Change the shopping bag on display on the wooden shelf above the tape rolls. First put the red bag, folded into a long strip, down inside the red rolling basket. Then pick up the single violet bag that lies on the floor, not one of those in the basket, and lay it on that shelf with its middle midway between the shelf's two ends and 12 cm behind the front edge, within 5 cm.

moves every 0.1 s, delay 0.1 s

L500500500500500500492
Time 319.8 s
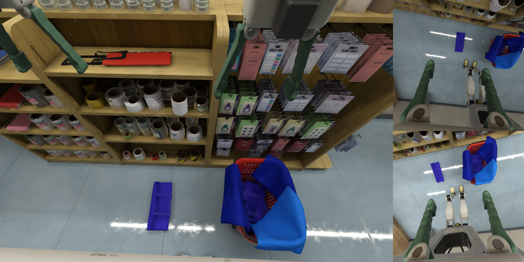C554 R528552311500600500600500496124e595460279 L415555336500600500600500497124e373473277

L501503507502501499500
L502508519506502497500
L504514532509504496500
L505519543513506494500
L506521549515506493500
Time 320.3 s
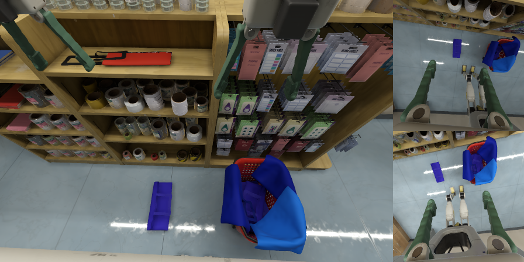C554 R528552311500600500600500496124e595460279 L417562351508599515599494489116e369479280

L506521551515505494500e485531513
L506520552515504495500e488535517
L505519552514503495500
L504518552513502497500
L505517553512500498500
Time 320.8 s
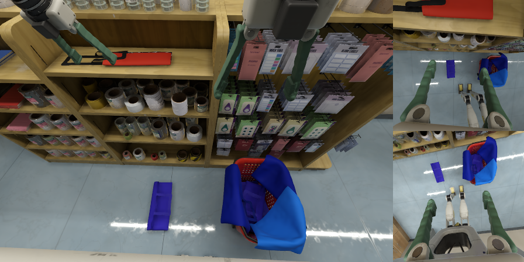C554 R528553311500600500600500496124e595460279 L420572380517591537598490481116e366494289

L505516553511498499500
L504515553510496500500e516513520
L503514553509495501500e522510522
L502514553508494502500e528511525
L503512554508492502500e532513526
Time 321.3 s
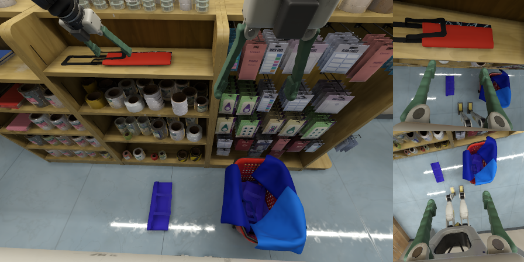C554 R528552311500600500600500496124e595460279 L421579406513585550599493487116e378501302

L503514553507491503500e539516528
L502514553506492503500e542518528
L502518551506493503500e545524526
L502523544505494503500
L501528536504495502500
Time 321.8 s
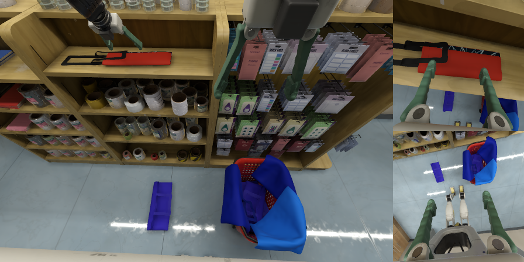C554 R528552311500600500600500496124e595460279 L422589433501581559600499500116e401513316

L500530526
L500523517502499501500
L500514509
hold
L501501501
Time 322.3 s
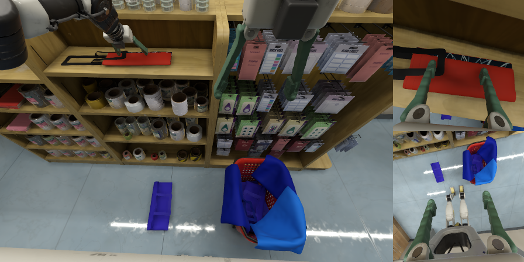C554 R528553311500600500600500496124e595460279 L422600441499580561600500502116e413525321

hold
hold
L500501500
L499504500
L499505500
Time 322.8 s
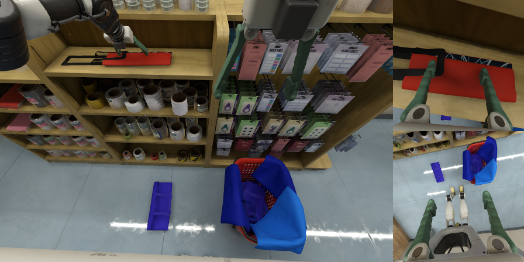C554 R528553311500600500600500496124e595460279 L422600442499579561600500502116e413526321

L500506500
L501506500
L501506500
L500505500
L500505500
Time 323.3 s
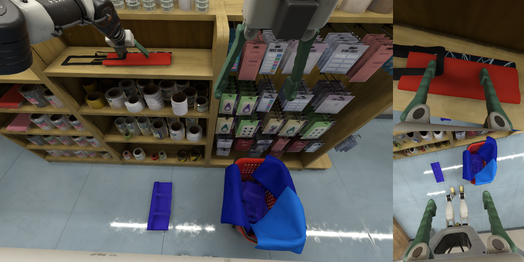C554 R528553311500600500600500496124e595461279 L422604442499579561600500502116e413528321

L499505500
L500506500
L500507500
L500509500
L500511500
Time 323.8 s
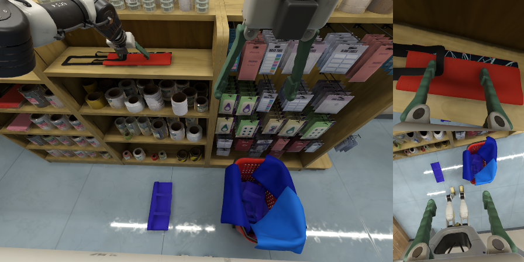C554 R528553312500600500600500496124e595461280 L422605442498579562600501502116e413529322

L499501501500500500500
hold
hold
hold
L501502499
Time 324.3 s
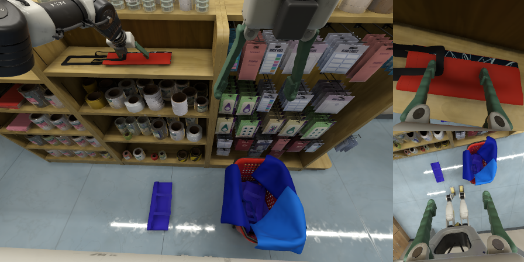C554 R528553311500600500600500496124e595461279 L422605442498579562600501503116e413528321

hold
L500502500499500499490
L500502500499500499490
L500502499500500500490
L500502499500500500490
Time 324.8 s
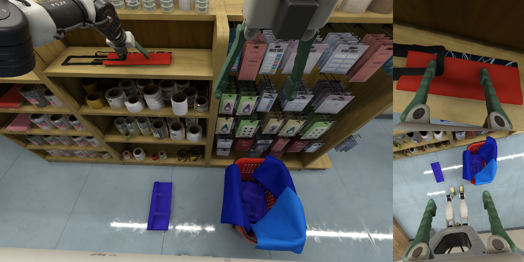C554 R528553311500600500600500496124e595461279 L422604442498579562600501503106e413528321

L500503500499500499490
L500503500499500499490
L501503500500500500490
L501503500500500500490
L500504500500500499490
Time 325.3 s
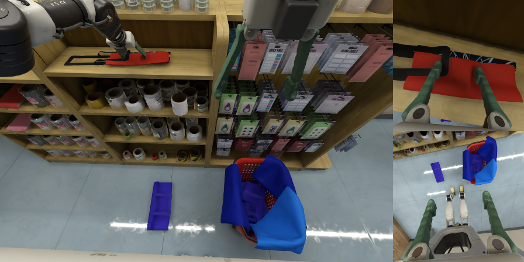C554 R528553312500600500600500496124e595461279 L422604442498579561600501503086e413528321

L500504500499501499490
L500504500499501499490
L501504500500500500490
L501504500500500500490
L501504500499500499490
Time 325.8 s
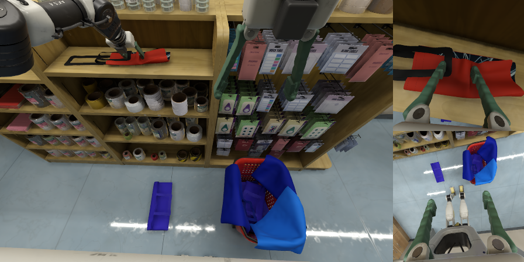C554 R528553312500600500600500496124e595461279 L422604442498579562600501502061e413528321

L500504500499500499490
L501504500500500500490
L501504500500500500490
L501504500499500499490
L501504500499500499490
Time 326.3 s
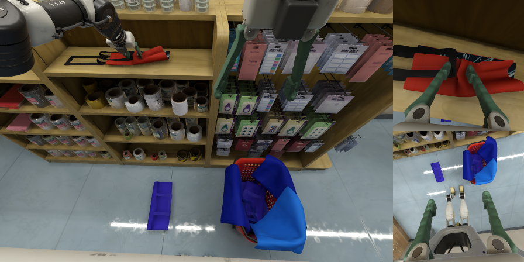C554 R528553311500600500600500496124e595461279 L422604442498579561600500503038e413528321

L501504500500500499490
L500504500500500500490
L500504500499501500490
L501504500499501499490
L501504500500500499490
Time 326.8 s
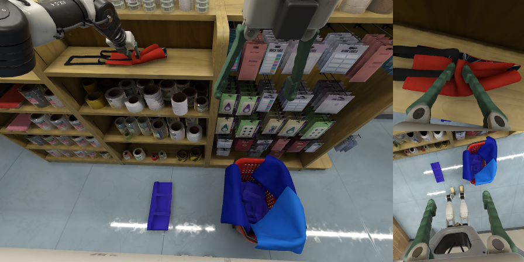C554 R528553311500600500600500496124e595461279 L422604442499579561600500502016e413529321

L500504499500500500492
L499504499499500500493
L500504500499500500493
L500505500499500500494
L500505500500500500494
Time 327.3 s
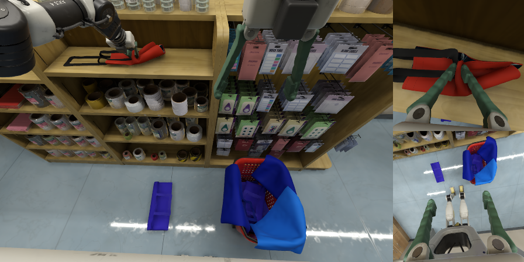C554 R528553312500600500600500496124e595461279 L422604442498579561600500502010e413528322

L499505500500500499495
hold
hold
L500505500
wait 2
R494507501498502502500 L500494498
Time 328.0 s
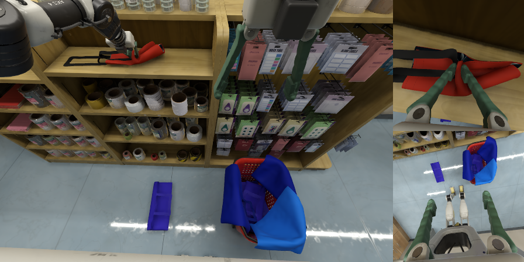C554 R528553312500600500600500496124e595461279 L422604442499579562600500502010e412528321

R487516502496505503500 L500481496
R481524502494508505500 L498468495
R476529502492510507500 L499461493499500500500
R475531502491511508500 L500458490e493468494
R476531503491511508500 L501459487498500499500
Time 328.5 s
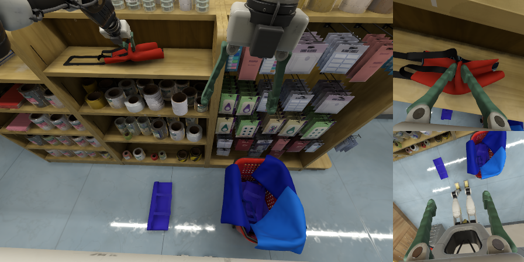C554 R519564312491599490598507483124e594472292 L423589439499579561600500502009e407515318

R477530504491511508500 L502462481497502497500
R477529505491510508500 L502466474496503496500
R478527506490510508500 L503472464494504493500
R479525507490510508500 L505478455491505491500
R481524508490510508500 L507485450490506490500e464483478
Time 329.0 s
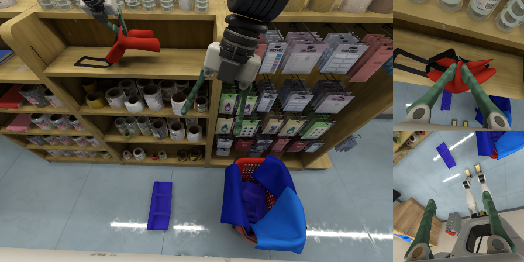C554 R505581315472592474590516459124e595492304 L424569421510583554599490497009e392502310

R482523509490509508500 L508490448490507489500
R484522510490509508500 L510496447490509490500
R484521511490509509500 L512502447491510492500
R485519512489508509500 L516509449493512494500
R487517513489508509500 L519515452496514496500e475507484
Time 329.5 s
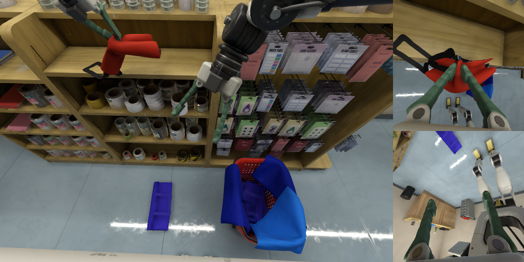C554 R497592320455581463580519443124e597512311 L429567396529587540596475486009e372501298

R488515514489508509500 L522522456498515499500
R489514515489508509500 L524527460501516501500
R491513515489507509500 L525531464502517503500
R492512516489506509500 L526532467503517503500
R493511518488506509500 L526532467504517504500e495509500
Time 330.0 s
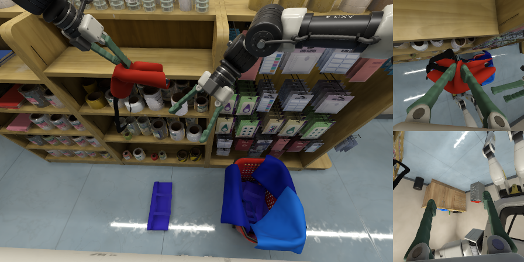C554 R490600328437563455568517429124e597530314 L442581374537588531588477458009e364507294

R494510518488506509500 L526533467505517504500e500508502
R495508518488506509500 L525532467504517504500
R495507519488506509500 L525532467504517504500
R495507520488506509500 L525532467504517504500
R495507519488506509500 L525533467504517504500
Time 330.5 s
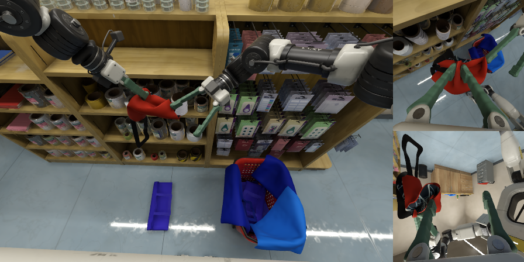C554 R487604339423540450558509419124e591546315 L456598355539588526571489431009e365512297

R495507518489506509500e494517499 L524532468504516504500e511509512
R496506517490506508500e484526497 L523529470504515504500e513508512
R499506514490505508500e480528498 L519522476503512503500e511508510
R498509508493503505500e487521498 L511518483502508502500e508508508
R499499506498501502500 L506505494501504500500
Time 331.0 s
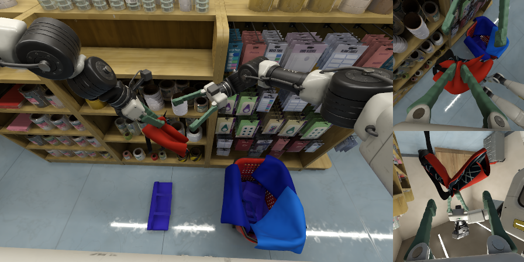C554 R485608348414519452549501413124e582558314 L468614340539589522551499414008e371517303

R499502500 L502502497500502500500
hold
hold
hold
hold
